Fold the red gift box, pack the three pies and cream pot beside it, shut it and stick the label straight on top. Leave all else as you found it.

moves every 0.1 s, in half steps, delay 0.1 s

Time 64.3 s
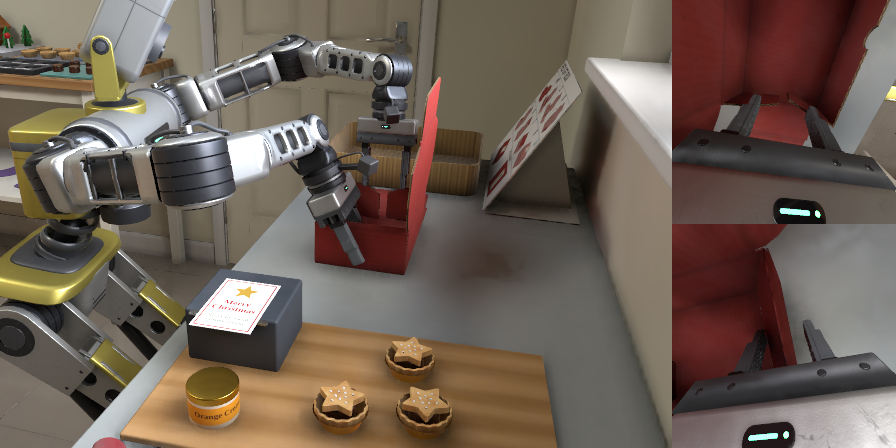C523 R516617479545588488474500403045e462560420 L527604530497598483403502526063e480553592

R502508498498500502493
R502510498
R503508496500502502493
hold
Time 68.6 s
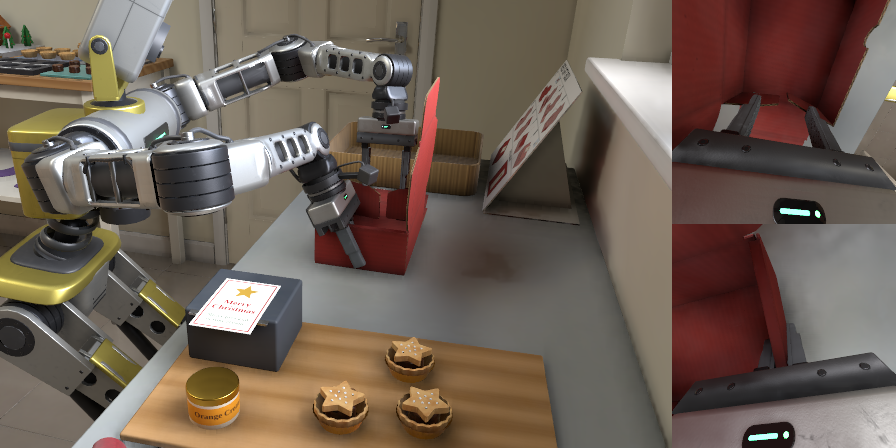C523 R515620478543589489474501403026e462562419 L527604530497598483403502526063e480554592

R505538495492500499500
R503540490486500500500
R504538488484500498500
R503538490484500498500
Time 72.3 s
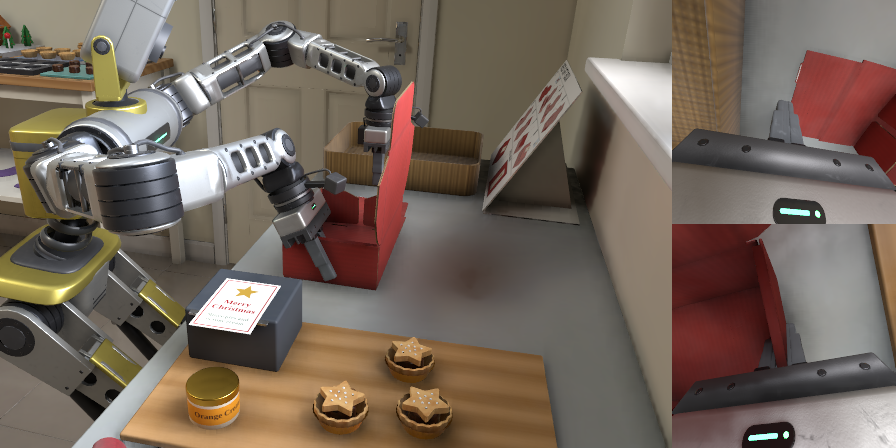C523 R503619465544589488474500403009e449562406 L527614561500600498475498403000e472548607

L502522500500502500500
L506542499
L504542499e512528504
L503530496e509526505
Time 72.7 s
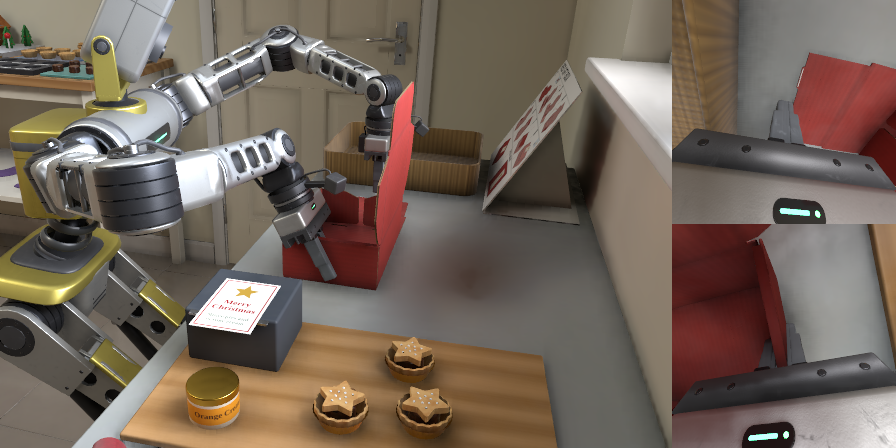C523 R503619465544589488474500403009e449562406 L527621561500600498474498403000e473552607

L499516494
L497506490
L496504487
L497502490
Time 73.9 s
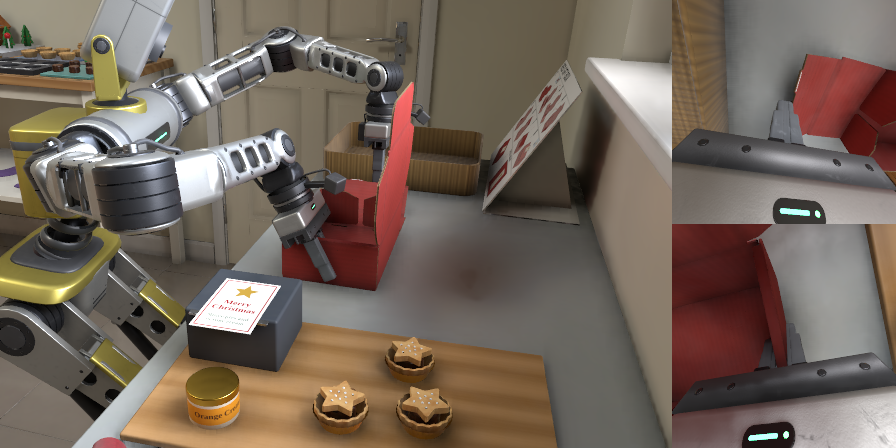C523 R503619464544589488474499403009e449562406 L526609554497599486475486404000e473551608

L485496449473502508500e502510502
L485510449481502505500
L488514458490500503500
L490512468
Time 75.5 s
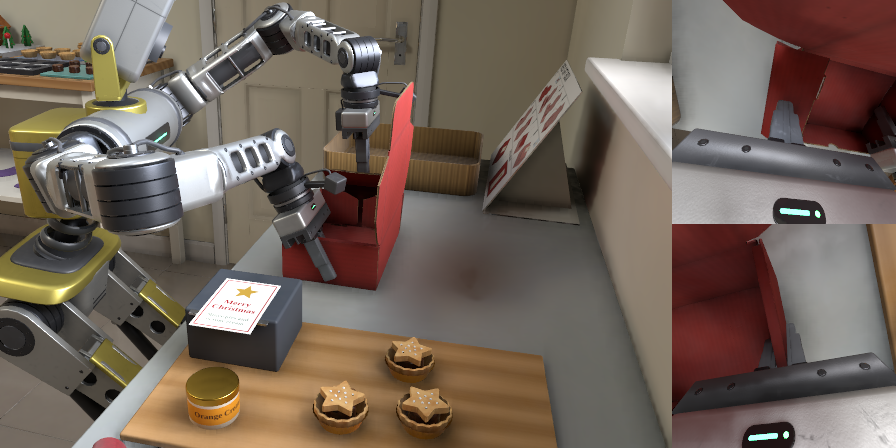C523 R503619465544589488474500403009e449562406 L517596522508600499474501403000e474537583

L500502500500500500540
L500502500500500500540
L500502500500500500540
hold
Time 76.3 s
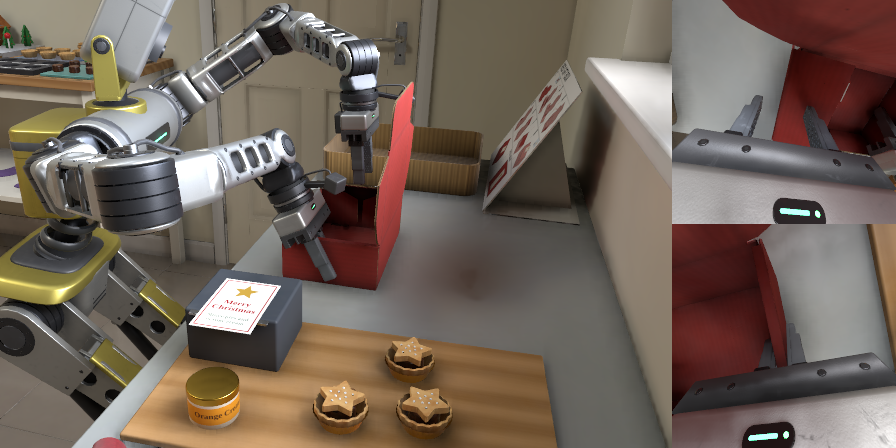C523 R503619465544589488474500403009e449562406 L517600520511599497474500403058e474538584

L503564490494500471500
L505560497491500466500
L504554499491500464500e488486510
L504542501490500468500e488484500
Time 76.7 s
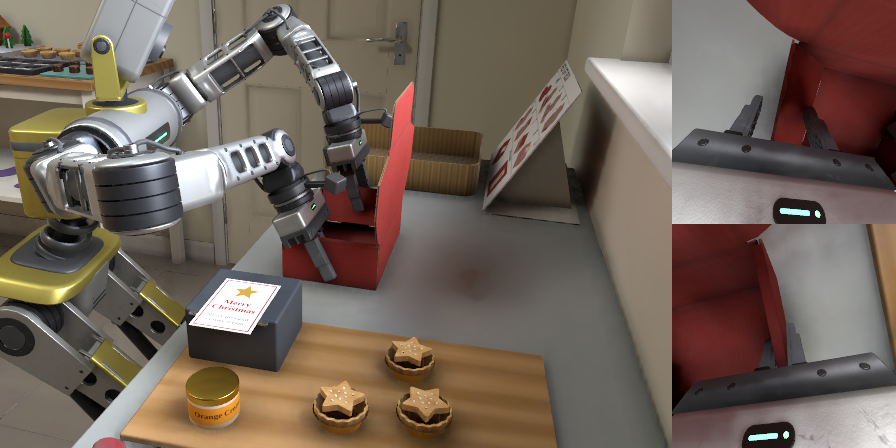C523 R503619465544589488474500403009e449562406 L517612519534594492475501403058e473537587

L502532500494500475500
L502518500496500485500
L500508498499500494500
hold
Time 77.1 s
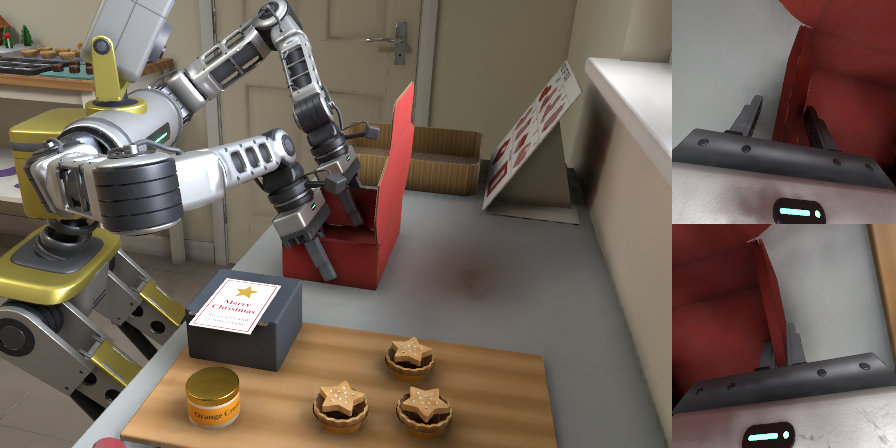C523 R503619465544589488474500403009e449562406 L517616519546588488475500403058e472535586

hold
L502500502500500500460
L502500502500500500460
L502500502500500500460
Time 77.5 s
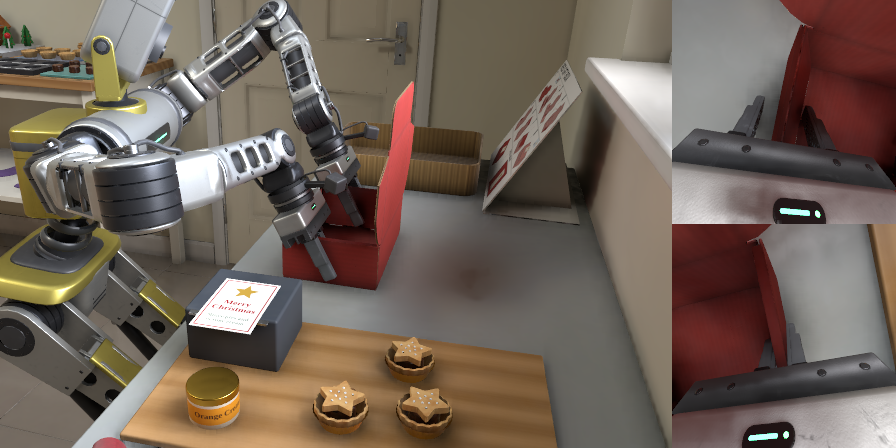C523 R503619466545589489475501403009e449562406 L517617518545588487474499403024e472535586

L503500507502500500490
L502498502500500500492
L502498500500500500492
L500498498500500500494
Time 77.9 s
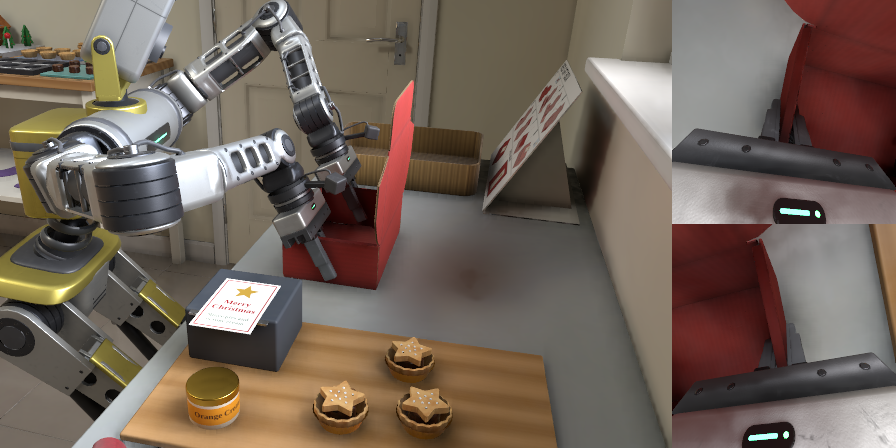C523 R503619465544589489474501403009e449562406 L518617519545588488474500403010e472535587

L500500498500500500495
hold
hold
L498502498
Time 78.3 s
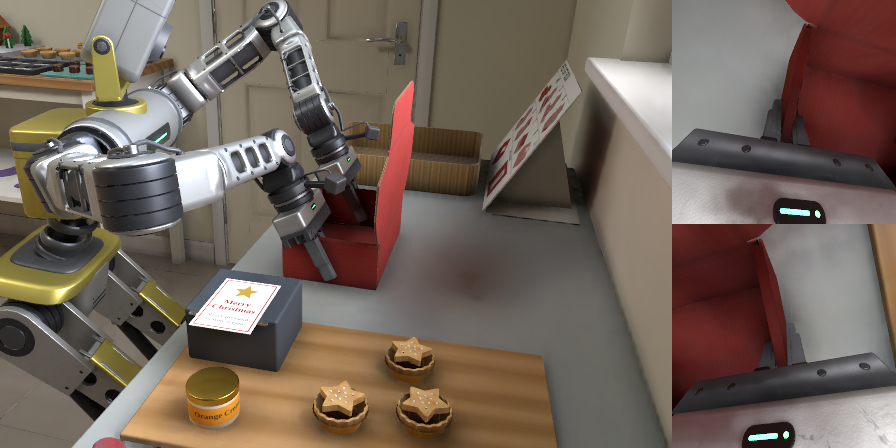C523 R503619465544589488474500403009e449562406 L518617519546588489474501403009e472535586

L498504498498500500500
L498504498
hold
hold
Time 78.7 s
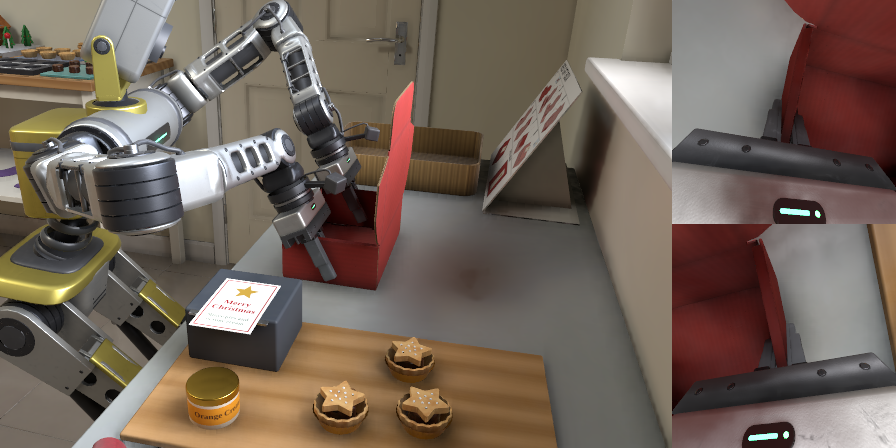C523 R503619465544589488474500403009e449562406 L518617519546588488474501403008e472536586

L498510498500500500509
L498520498
L498532498
L498540500500500502509e517524496
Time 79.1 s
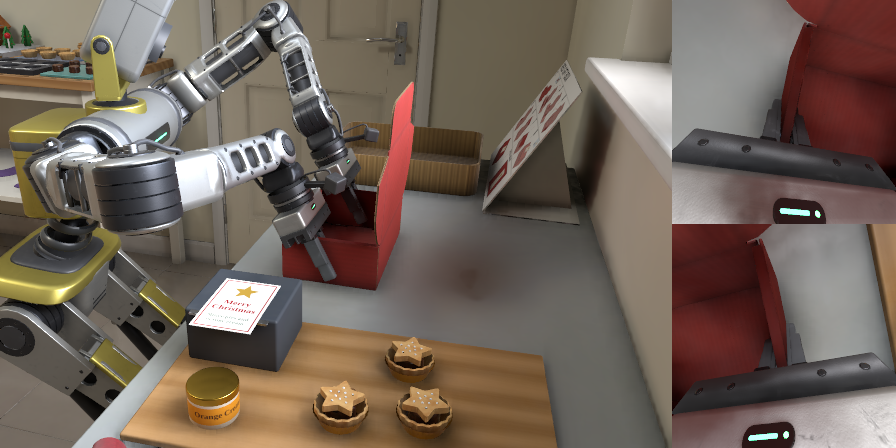C523 R503619465544589488474500403009e449562406 L518618519546588488474501403010e473536586

L498544500500500502500e520530499
L500546500e518530499
Le515524496
L502542498
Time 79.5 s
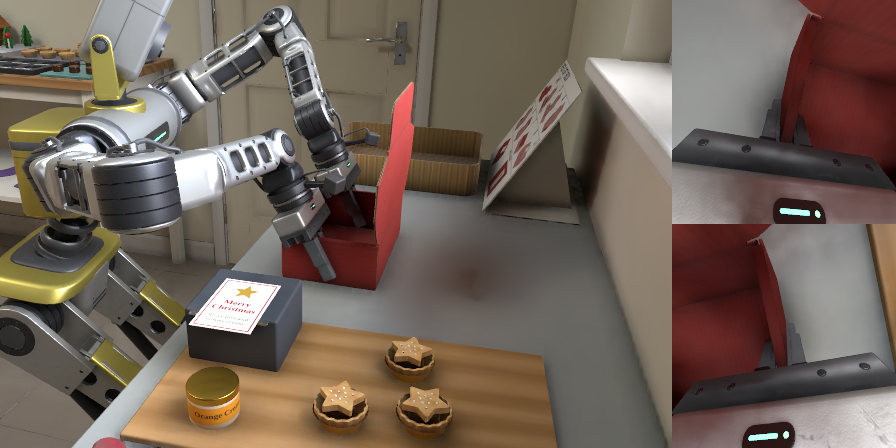C523 R502619465544589488474500403009e449562406 L517620519544589489475500403010e475539587

hold
hold
L502538500499500496516
L502538500501500496500
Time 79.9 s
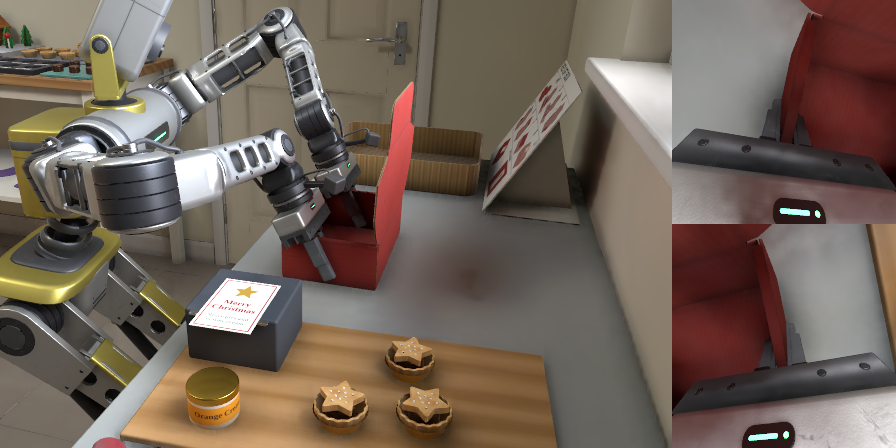C523 R502619465544589488474500403009e449562406 L517620519544589489475500403015e475539587

L504538503505500495500
L505538507511500492500
L507538507514500490500
L507538507512500490500
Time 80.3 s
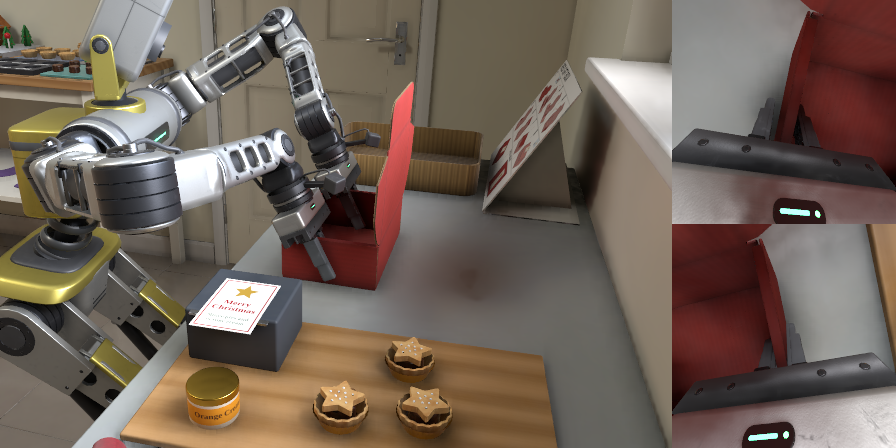C523 R502619465544589488474500403009e449562406 L517620520544589493474505404026e475539585

L505538505
L504536503
L504526501499498494500
L502514498495498495500
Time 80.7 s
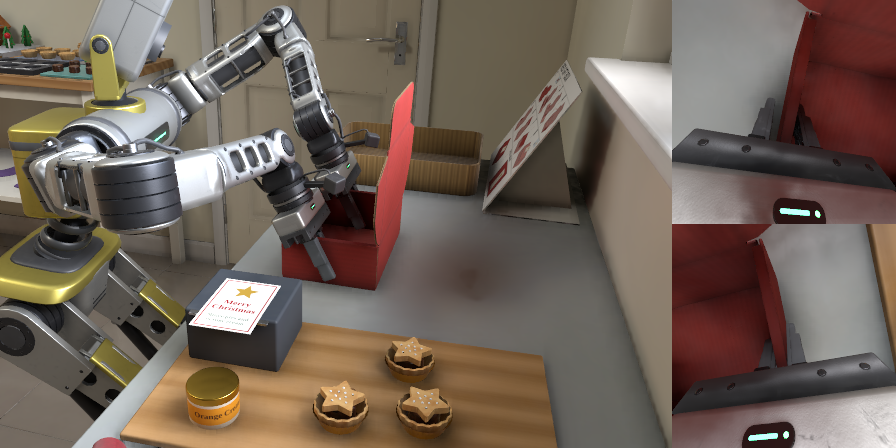C523 R502619465544589488474500403009e449562406 L517620520545589494474506404026e475539585

L503506496491498495500
L503500494490498497500
L503500496492498497500
hold
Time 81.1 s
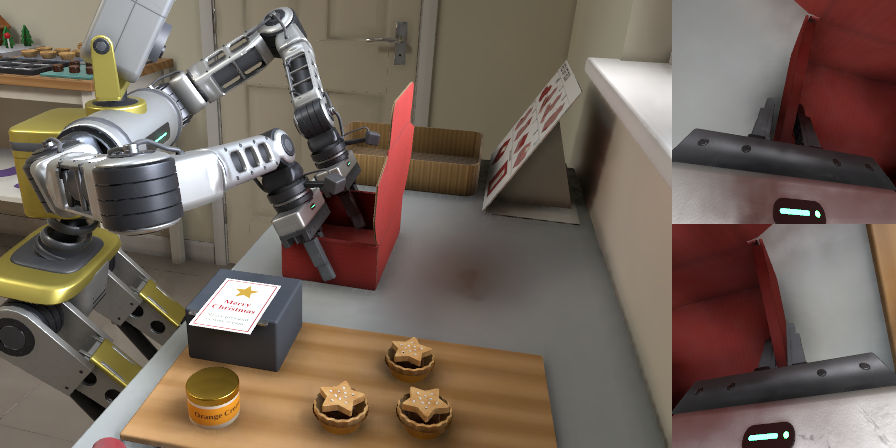C523 R502619465544589488474500403009e449562406 L518619519545589488474500403026e474539588

hold
R504504501500498498540 L500502500500500498540
R504502501500498498540 L500500500500500498540
R502498500500500500540 L500498502502500500540
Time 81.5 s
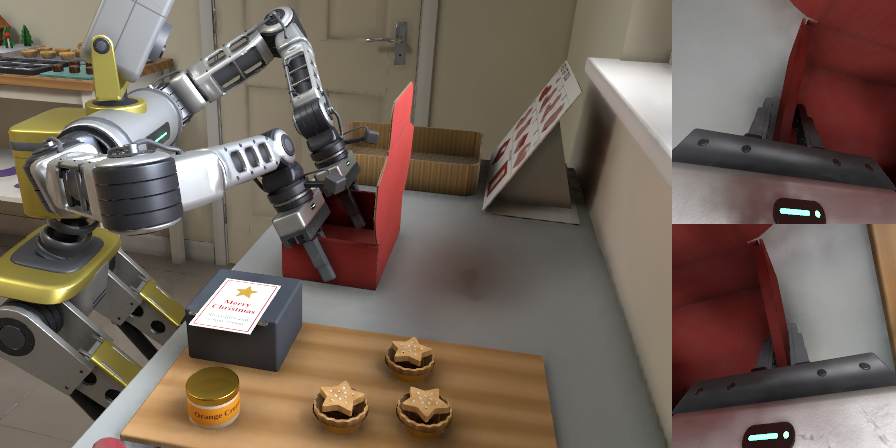C523 R503619465545589488475500403045e449562406 L518619519546588488475500403062e474539588

R502486498500500500528 L500486502502500500511
R502448500 L500448500e482478510
R500412498 L499412506e471466520
R500396488 L494404529498500502500e463468545
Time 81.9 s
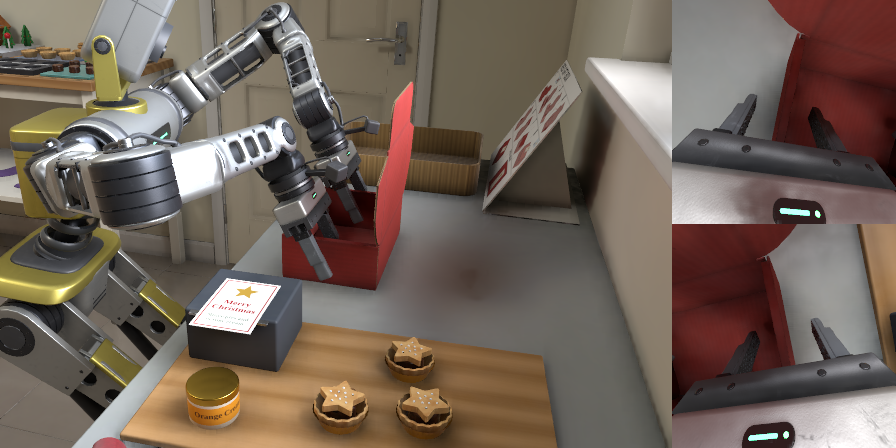C523 R503609465545589488475500403073e447558406 L517608519546588489474501403073e471535590

R498404469500504502500 L490418555497500504500e460480569
R493434438501508504500 L484444581497500506500e457498587
R491466410503510507500 L480466598497498508500e451512598
R494488392503512507500 L478478606497498508500e447522599
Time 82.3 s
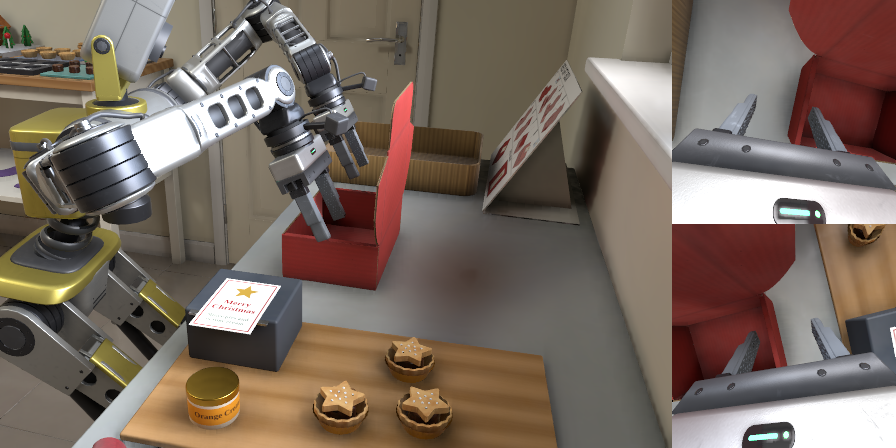C523 R502594452542590488470501405073e438556401 L514595535543589486475497403073e461534608

R502496391503514507500 L478480606497498508500e445530597
R518500393503514508500 L478480606497498508500e442538591
R533502398501512508500 L480480606497498508500e439544582
R543504401501512506500 L480480608497498508500e439550574
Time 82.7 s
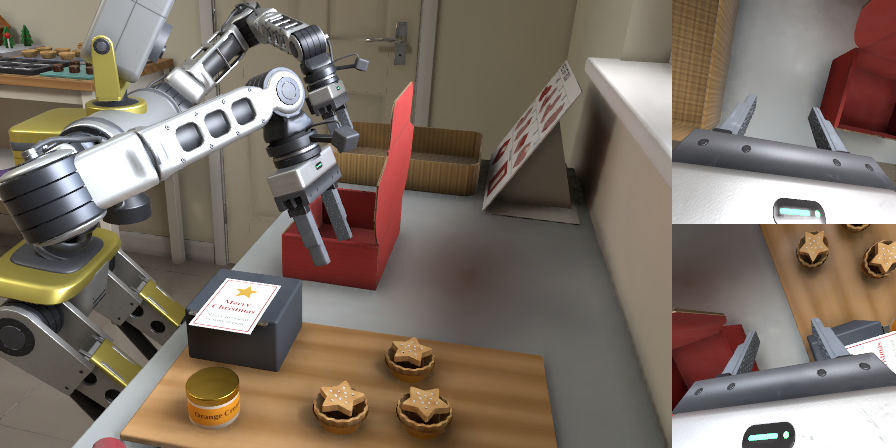C523 R505593429535593486461501408073e430561395 L509590558538591484476493403073e449542627

R547502402503514507500 L478480608497498508500
R549502402503514507500 L478478606497498508500e449566557
R550502404501512506500 L480478606497498508500
R550502404501512506500 L480480608497498508500
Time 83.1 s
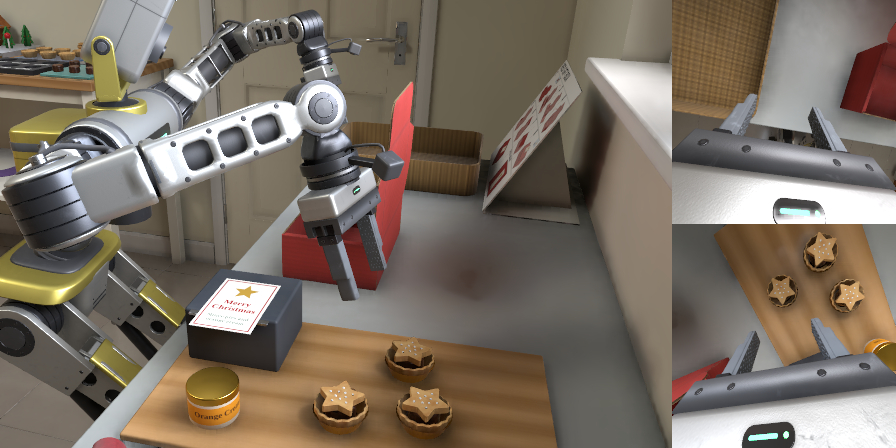C523 R515594408529595486453501412073e433562396 L504585580534592481477488403073e437555640

R550500406501512506500 L481480600497498506500
R550504408501512506500 L489488563499498504500
R549510414501512506500 L497498524
R538540431501508504500
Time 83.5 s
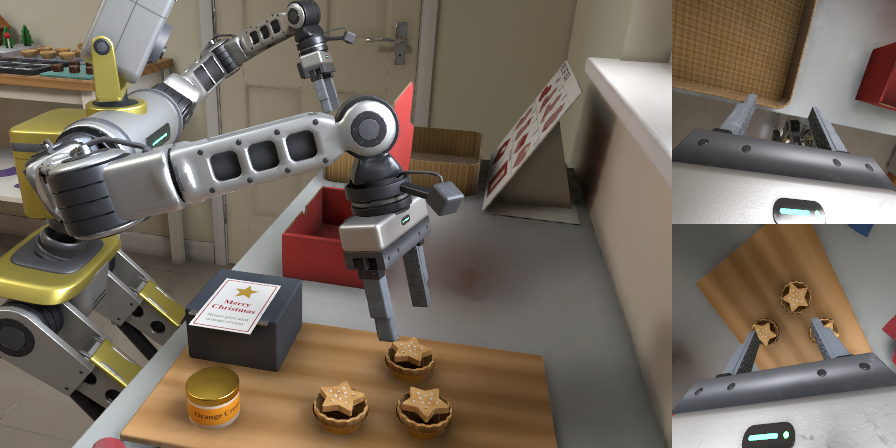C523 R525595388522596485445500416073e444560403 L502582594531593479478486403073e431562644

R527568451500506502500
R516558474500504500500 L500500500
R507526491
hold
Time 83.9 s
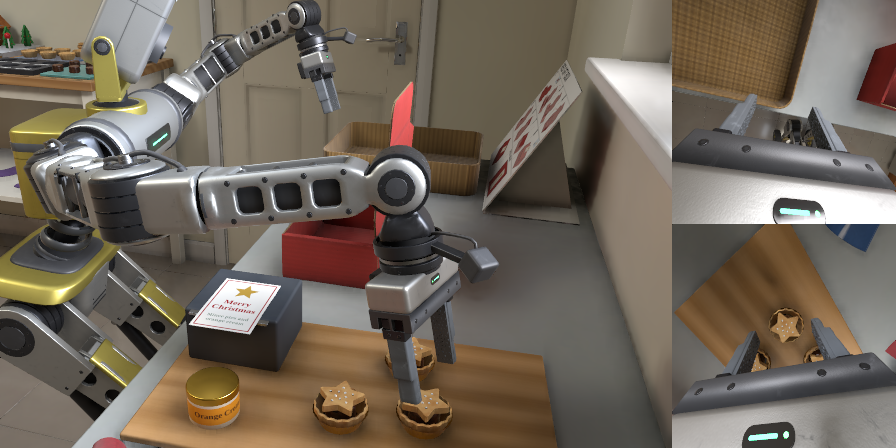C523 R529605382520597486443500418073e448564405 L502582594531593480478486403073e432562643

hold
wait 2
R500498502
R498498502
R498498502
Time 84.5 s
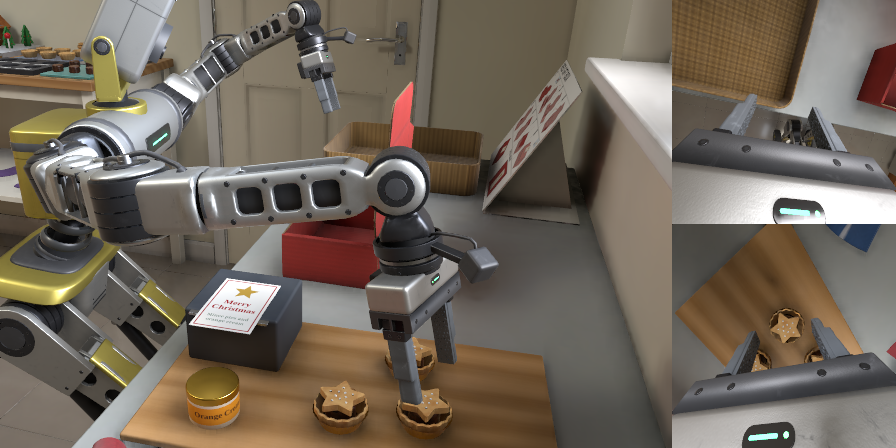C523 R529605382521597485443500418073e448564404 L502582594531593480479486403073e432562643

hold
hold
R500524498500500500492
R500550498e495514491
R500558498e495518491
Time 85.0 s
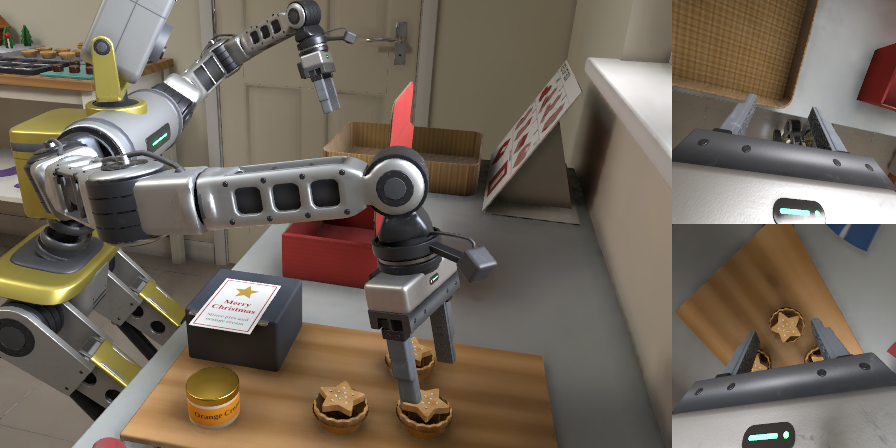C523 R529608382521597485443500418065e447566403 L502582594531593480479486403073e432562643

R500550500e497516493
R500536502
R500524500
hold
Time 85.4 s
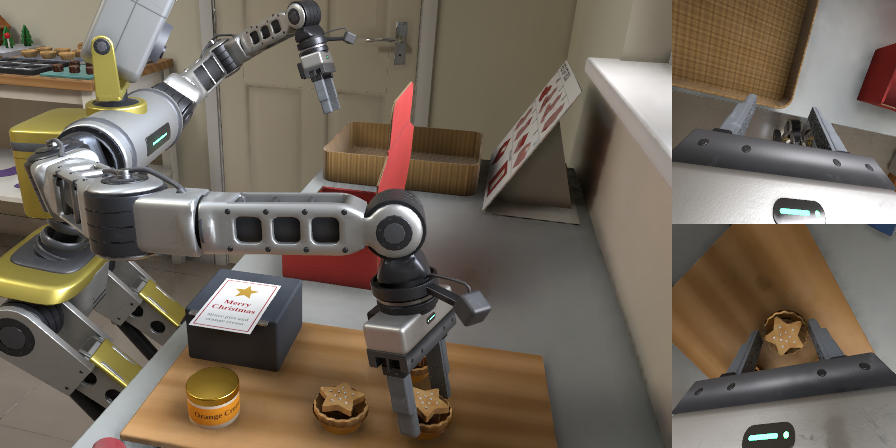C523 R529617382521597485443500418065e446569402 L502583594531593480479486403073e432562644

hold
R500500500
hold
R500500500500500500497
R500500500500500500496
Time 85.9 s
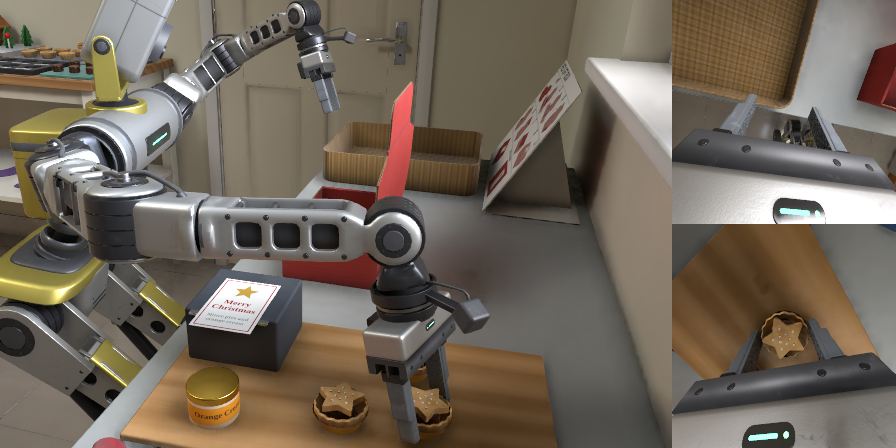C523 R529618382521597485443500418063e446569402 L502582594531593480479486403073e432562643

hold
R500500500500500500497
hold
R500500500500500500497
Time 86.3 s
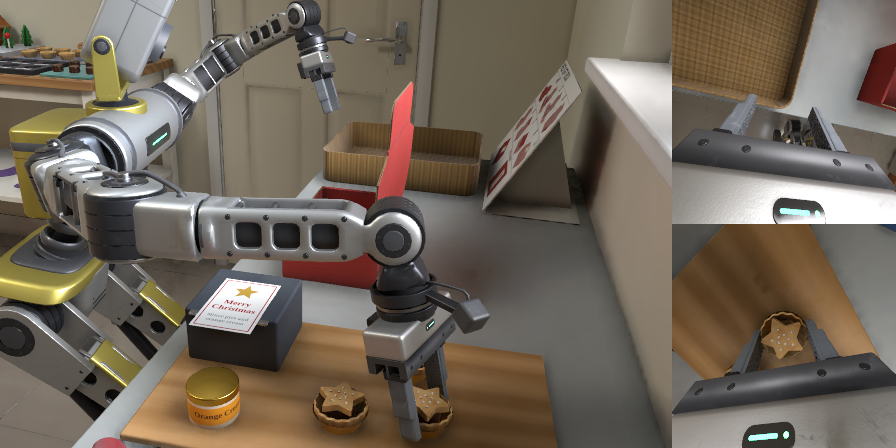C523 R529618382521597485443500418058e446569402 L502582594531593480479486403073e432562643

hold
hold
R500500500500500500497
hold
hold
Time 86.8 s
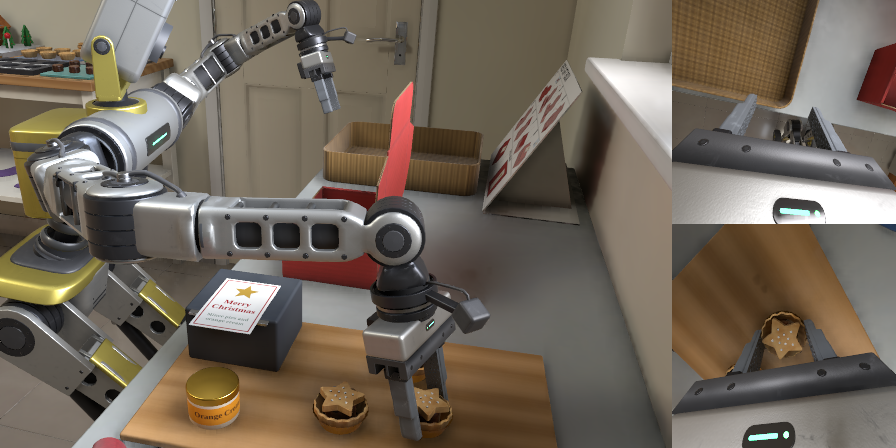C523 R529618382521597485443500418053e446569402 L502582594531593480479486403073e432562643

R500500500500500500497
hold
hold
R500494500
R500480500
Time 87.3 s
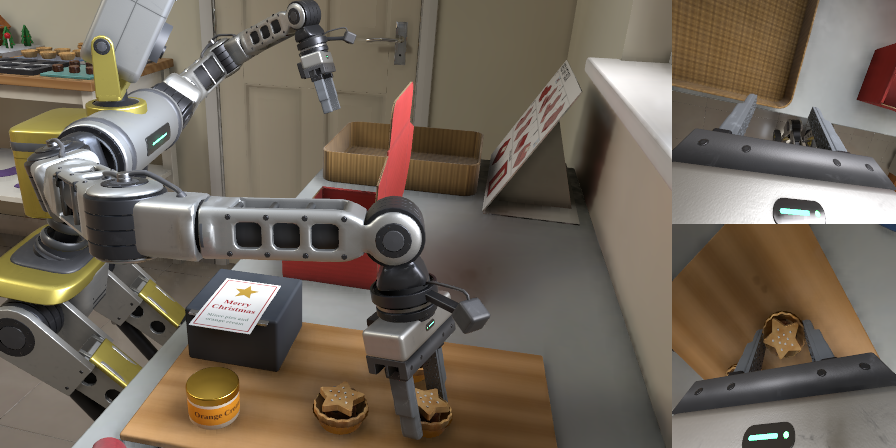C523 R529618382521597485443500418051e446569402 L502583594531593480479486403073e432562643

R500442500500500500497
R499408504500500500509
R491396519500498500497
R483408536500496502509
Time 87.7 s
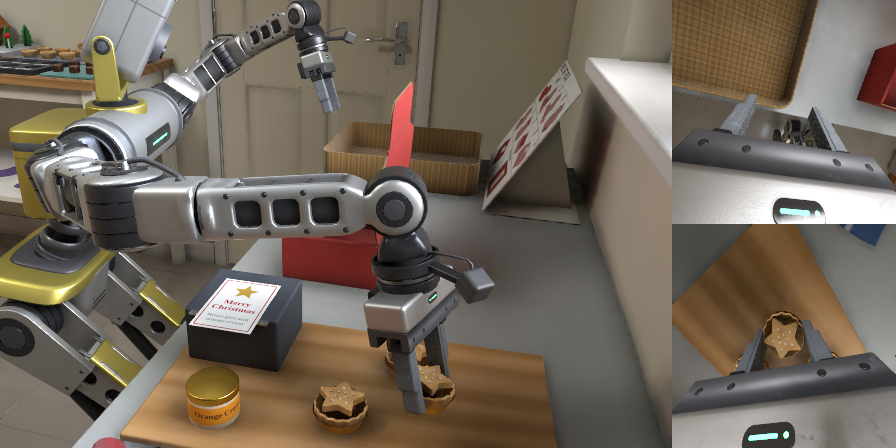C523 R529604382521597485443500418050e447562404 L502582594531593480479486403073e432562643

R467442562500494500500
R455474584500494500500
R448494595500492500500
R449500600502492502500e462498480
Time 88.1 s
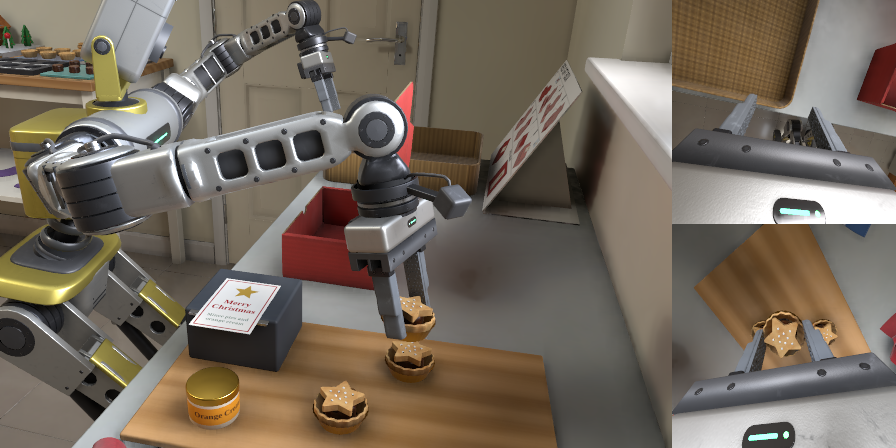C523 R521593397522597485446499416051e439560399 L502582594531593480479486403073e432562643

R449502600502492502500
R447500599502492500500
R447500599502490500500
R449502602502490500500
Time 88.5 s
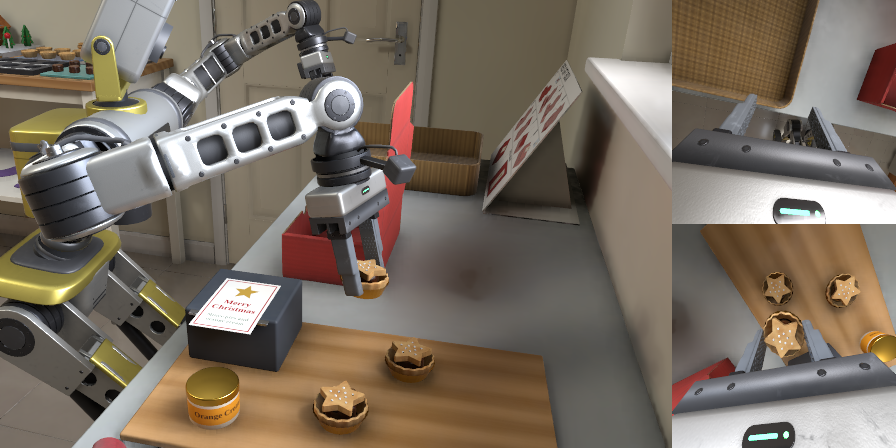C523 R510593418523597487452499412050e433560397 L502583594531593480479486403073e432562643

R456502605502492502500
R466502606502492502500e520480515
R488502607500490500500e540472530
R510502609500490500500e556470543
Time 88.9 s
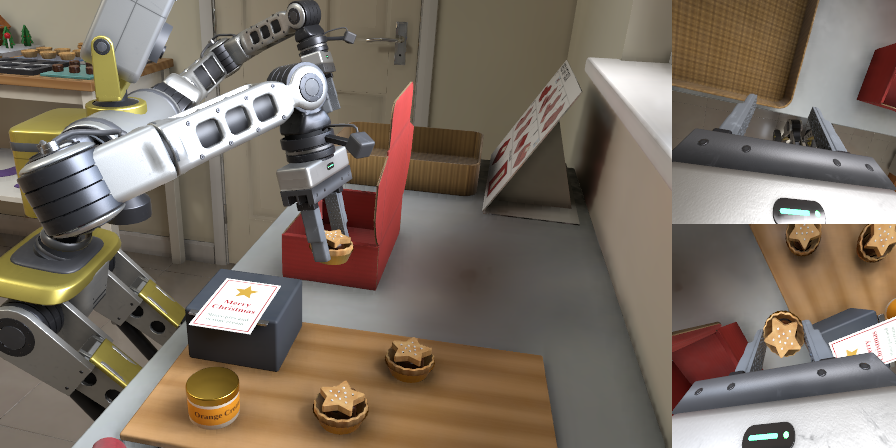C523 R501593440523597489458499409050e438556400 L502582594531593480479486403073e432562643

R528502609502492502500e569472557
R537500606502492500500
R539500605502492498500
R539500605502490498500
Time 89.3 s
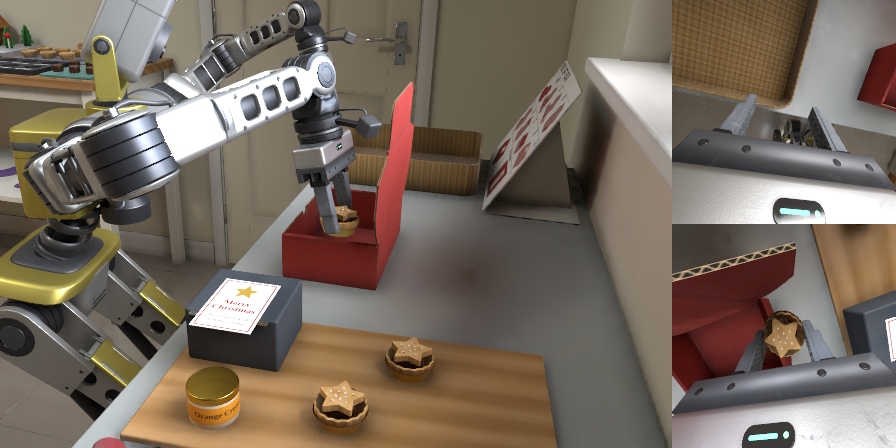C523 R507593463523597490464499407050e453551414 L502583594531593480479486403073e432562643

R539500605500490500500
R537500604500492500500
R537504604500492500500e548492588
R536512598500492498500e540496587
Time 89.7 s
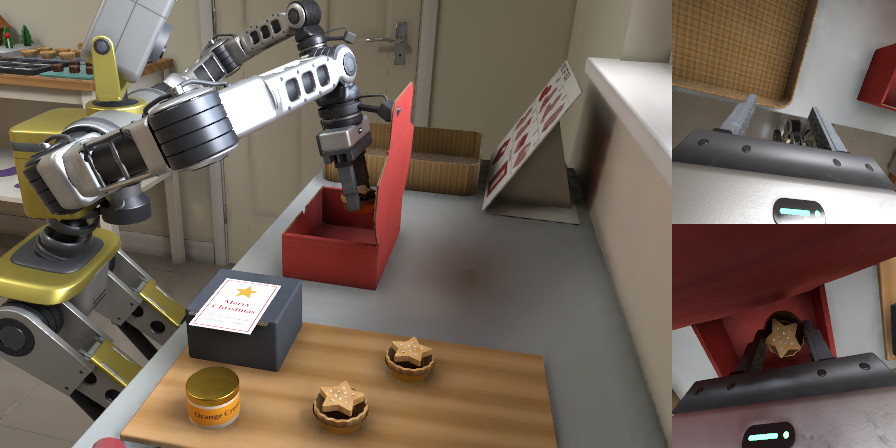C523 R516594485523597492469499405050e465549432 L502583594531593480479487403073e432562643

R529542579500492498500e533512565
R520574554
R510596526
R503600508
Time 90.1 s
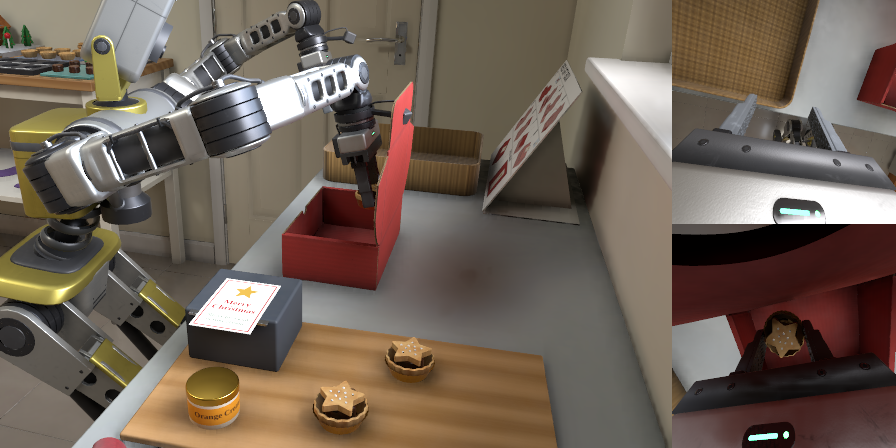C523 R521605501524597493474499404050e471554443 L502582594531593480479486403073e432562643

R500578500
R500550498
R500524498
hold
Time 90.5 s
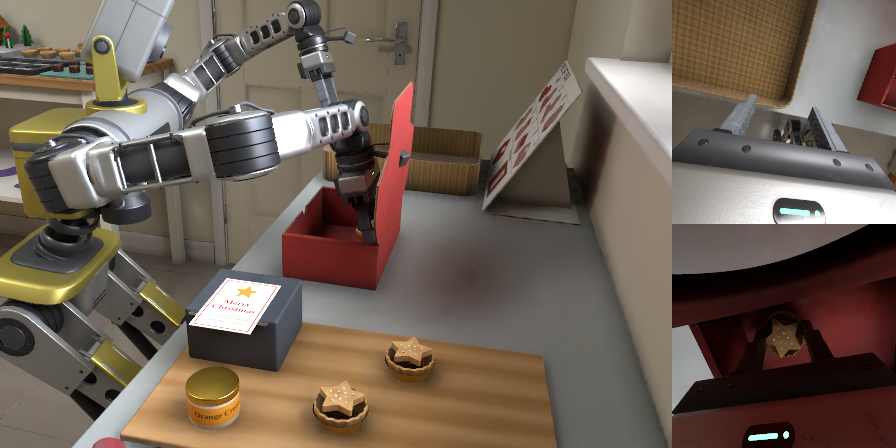C523 R521620501524597493474500404050e473560442 L502582594531593480479486403073e432562644

hold
R498502500500498500523
R500500500
R500494500500500500500
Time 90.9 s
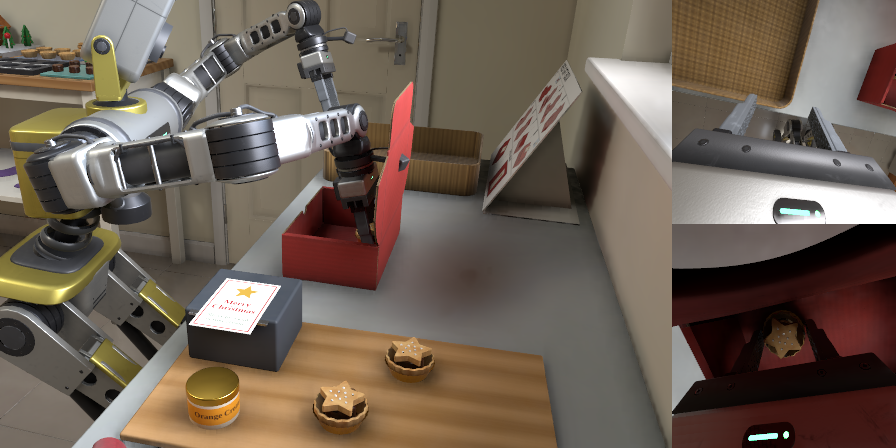C523 R521620501525597493474500403073e473560442 L502583594531593480479486403073e432562644

R500482500
R500448500
R500414498
R497398492
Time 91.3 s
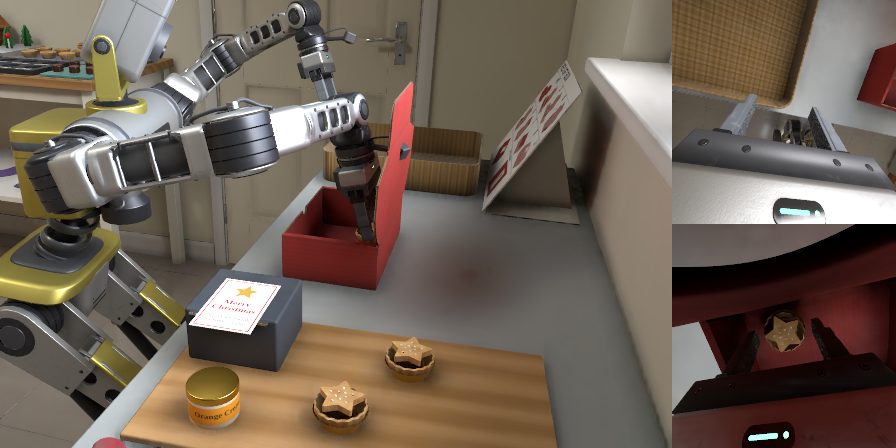C523 R521610501525597493474500403073e471555442 L502583594531593480479486403073e432562644

R493404479
R483430449
R471460421
R465484406e456492417
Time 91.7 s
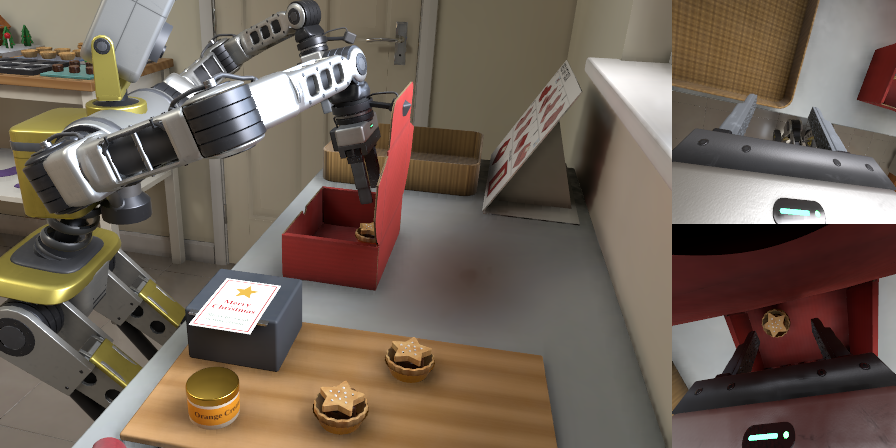C523 R518594491525597493474500403073e466549434 L502583594531593480479486403073e432562644

R464494402
R464500402
R464502400
R464500402
